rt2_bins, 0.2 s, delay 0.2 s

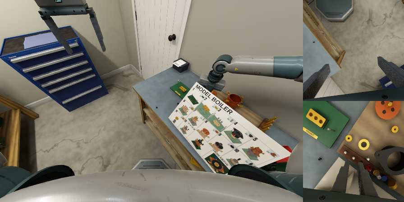R 553 -343 115, -1 0 -100, -46 -89 0, 22. L 567 275 442, 0 0 -100, -16 99 0, 128. Base. Camera 129 -1 658, 59 0 -80, 0 -100 0

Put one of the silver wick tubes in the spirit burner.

0 128 128 123 128 128 128 214 128 128 128 128 128 128 0 128 128 128
